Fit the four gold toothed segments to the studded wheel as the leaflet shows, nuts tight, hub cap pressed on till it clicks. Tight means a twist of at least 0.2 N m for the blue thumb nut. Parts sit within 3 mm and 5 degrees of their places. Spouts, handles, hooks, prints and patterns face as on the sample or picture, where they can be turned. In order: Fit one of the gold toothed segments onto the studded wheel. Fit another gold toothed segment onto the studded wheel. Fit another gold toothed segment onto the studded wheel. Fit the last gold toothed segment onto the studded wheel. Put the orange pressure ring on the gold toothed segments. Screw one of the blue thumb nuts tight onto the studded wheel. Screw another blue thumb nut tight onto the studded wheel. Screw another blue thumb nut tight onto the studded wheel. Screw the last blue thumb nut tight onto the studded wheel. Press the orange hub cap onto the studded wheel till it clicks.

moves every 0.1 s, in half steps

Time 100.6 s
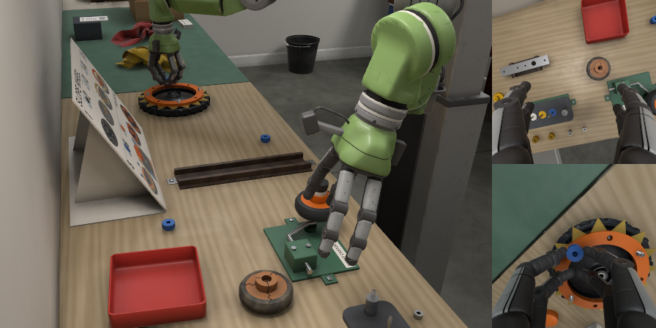C529 R440645641501600501587500452020t518483647i518520646m482509643r482494643e510570612 L529606396469595492498508600126t518574647i518426647m482426647r482574647e572582466

R490502513500608502500t500506498i499490497
R494502515500610502500i499491498m500502501r500498501
R496502515500610502500t500504499i499492498m500503501r500497501
R500502516500610500500t500503499i499494499m500504501r500496501
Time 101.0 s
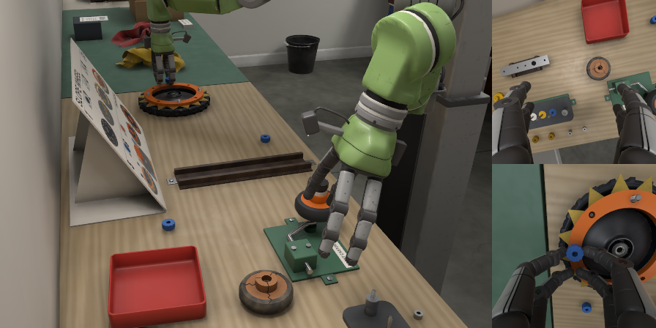C529 R438645644500600501525501403021t518483647i518520647m482510644r482492644e508569613 L529606396469595492498508600126t518574647i518426647m482426647r482574647e572582466

R501502516500610500500i499494499m500504501r500496501
R505502517500610502500
R510502516500610502500t500505498i499491497m500499499r500501499
R512500512500608500500t500508497i499488496m500495498r500505498
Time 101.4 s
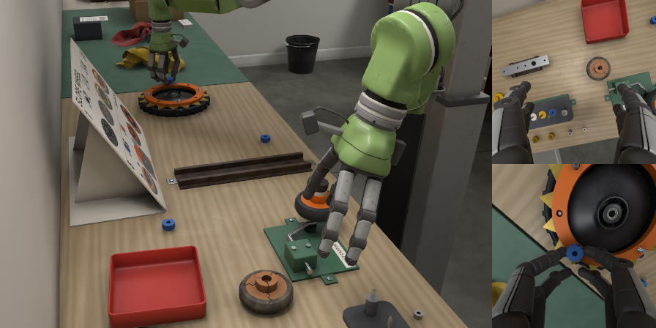C529 R439645647500600500447500415021t518483647i518520647m482514645r482489645e508570615 L529606396469595492498508600126t518574647i518426647m482426647r482574647e572582466

R515500510500608500500t500510497i499485495m500492497r500508497
R515502508500610502500t500512495i499482493m500490496r500510496
R517500507500610502500r500507497
R518500503500610500500t500510496i499485495m500497499r500503499
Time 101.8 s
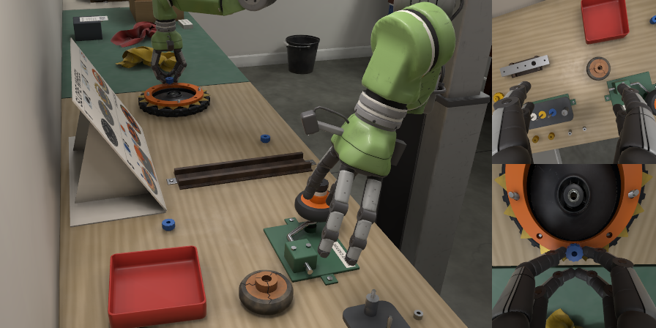C529 R441645649500600500402500480020t518483646i518519646m482507643r482495643e510572615 L529606396469595492498508600126t518574647i518426647m482426647r482574647e572582466

R516500499500608500500t500509497i499487496m500499500r500501500
R517500497500608500500i499488496
R515500494500604500500t500507498i499490497m500499500r500501500
R511500494500578500500t500503499i500496499m500499500r500501500
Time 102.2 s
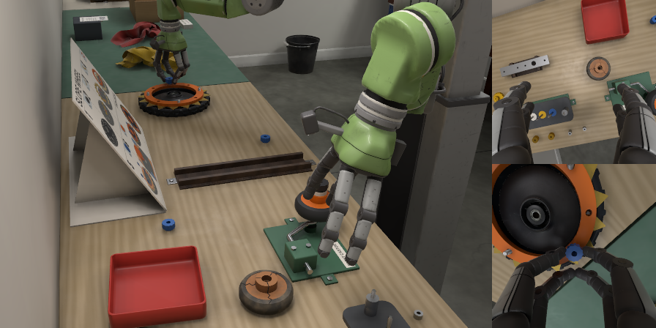C529 R445645648500600500418500557020t518483647i518519646m482508643r482494643e513575614 L529606396469595492498508600126t518574647i518426647m482426647r482574647e572582466

R507500495500544500500t500500499i500501500m500500499r500500499
R504502499500520500500t500499500m500501500r500499500
Rt500498500i500501500m500502500r500498500
Rt500497500i500502500m500503500r500497500
